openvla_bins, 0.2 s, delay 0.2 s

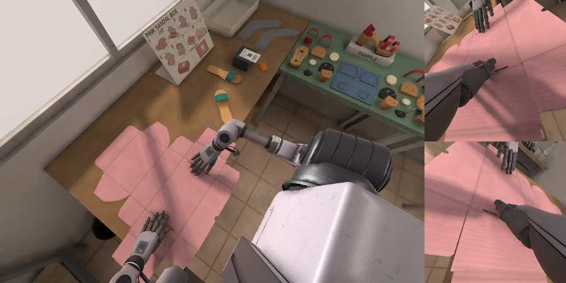R -4 103 793, 5 32 94, -81 57 -15, 31, tips 55 104 74, 30 144 97, 5 156 99, -20 145 97, -44 121 88. L -238 428 667, -2 41 91, -23 88 -41, 30, tips 55 -104 74, 30 -143 97, 5 -156 99, -20 -145 97, -44 -120 89. Base. Camera 1591, 0 -36 -93

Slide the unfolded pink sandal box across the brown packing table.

128 120 108 128 128 128 68 128 128 128 128 128 128 128 127 129 128 128 128 128 128 128 133 124 113 129 128 128 62 128 128 128 128 128 128 128 129 129 128 128 128 128 128 128 128 128 128
